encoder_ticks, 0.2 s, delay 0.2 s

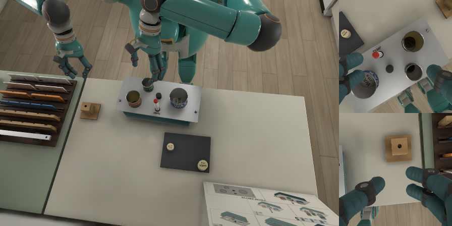R joints 89 95 -56 131 96 -88 151, 391 -299 217, 30 -6 -95, -3 -100 5, 24, tips 0 -21 146, 12 20 147, -12 20 147. L joints 112 41 -57 107 -85 95 -34, 402 -31 298, 28 -19 -94, -60 -80 -1, 74, tips 0 46 146, 12 -45 147, -12 -45 147. Torso joints 472. Base. Camera 776 124 870, -38 -8 -92, -13 99 -4
3062,3128,1410,3543,3136,1046,3766,24,0,-21,146,12,20,147,-12,20,147,3326,2518,1402,3268,1085,3126,1660,74,0,46,146,12,-45,147,-12,-45,147,472,0,0,2048

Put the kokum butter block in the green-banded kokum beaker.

done
